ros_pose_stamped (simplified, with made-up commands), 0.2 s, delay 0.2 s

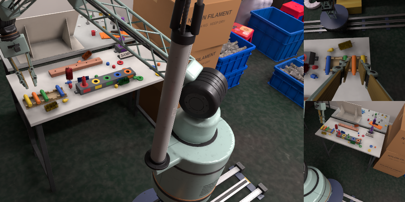R 802 411 893, -33 -10 -94, 13 98 -15, 30. Base. Camera -435 635 1858, 56 -49 -67, -57 -81 11
pose: {position: {x: 0.8020, y: 0.4109, z: 0.8926}, orientation: {x: -0.078, y: -0.982, z: 0.063, w: 0.163}}
gripper: {position: 0.0303}
base: {forward: 0.0000, left: 0.0000, turn_left: 0.000}

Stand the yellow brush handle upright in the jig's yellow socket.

pose: {position: {x: 0.8162, y: 0.4386, z: 0.8658}, orientation: {x: -0.020, y: -0.961, z: 0.015, w: 0.277}}
gripper: {position: 0.0304}
base: {forward: 0.0001, left: -0.0001, turn_left: 0.000}
